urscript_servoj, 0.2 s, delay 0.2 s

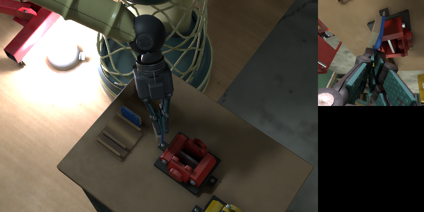R joints 125 15 70 113 82 57 -103, 677 191 173, 53 26 -81, -45 89 -1, 4. Torso joints 534. Camera 1081 286 1226, -39 -9 -92, -22 97 -1
servoj([2.1898, 0.2603, 1.2219, 1.9661, 1.4291, 0.9873, -1.7954])
rq_move(246)
set_torso([0.534])

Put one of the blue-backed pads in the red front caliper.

servoj([2.0628, 0.3389, 1.3207, 1.9158, 1.6192, 0.8089, -2.4969])
rq_move(255)
set_torso([0.535])
